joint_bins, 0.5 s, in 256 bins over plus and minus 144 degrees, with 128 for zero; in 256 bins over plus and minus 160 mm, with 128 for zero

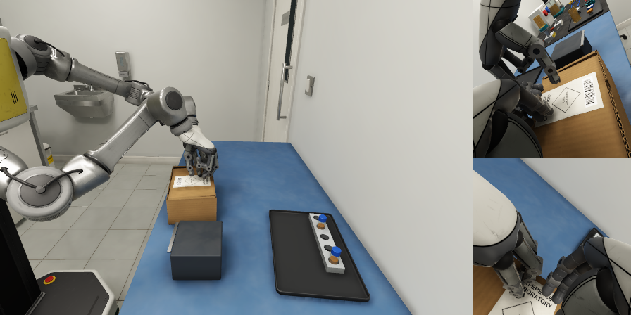R joints 47 13 -38 94 20 -98 47, 681 -24 124, -13 -2 -99, 99 11 -13, 23, tips 15 31 134, 25 70 135, 7 70 135, -11 43 71. L joints 50 45 -56 104 65 -48 0, 659 72 93, 8 -12 -99, -46 88 -14, 104, tips 9 10 133, 25 -112 135, 7 -113 135, -11 -113 131. Torso joints 790. Base. Camera 750 -716 480, 6 91 -40, 100 -5 4

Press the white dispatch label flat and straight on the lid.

126 128 127 129 127 128 129 58 128 128 128 129 128 129 128 128 128 128 128 128 128 128 128 128 128 128 128 224 128 128 128 128 128 128 128 128 128 128 128 128 129 128 128 128
